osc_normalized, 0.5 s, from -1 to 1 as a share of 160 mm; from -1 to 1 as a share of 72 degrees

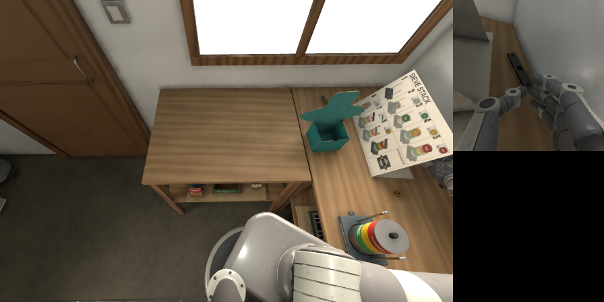R 824 -418 67, 87 4 -49, 20 -94 29, 4, tips 0 -15 176, 30 13 178, 0 13 178, -30 13 178. Base. Camera -3 189 875, 41 24 -88, 51 -86 0

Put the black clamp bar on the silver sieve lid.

[0.252, 0.062, -0.014, 0.000, 0.000, 0.000, 0.95, 0.000, 0.000, 0.000, 0.000, 0.000, 0.000, 0.000, 0.000, 0.000, 0.000, 0.000, 0.000, 0.000, 0.000, 0.000]
